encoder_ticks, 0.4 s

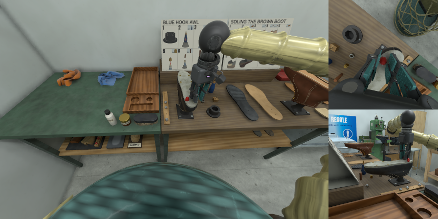R joints 110 44 94 127 112 95 -125, 528 -88 164, 0 0 -100, -49 87 0, 22. Torso joints 456. Camera 128 10 502, 66 9 -75, 13 -99 0
3295,2550,3113,3490,3320,3133,625,22,456

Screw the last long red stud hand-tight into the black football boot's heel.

3275,2550,3131,3492,3311,3144,389,1,456
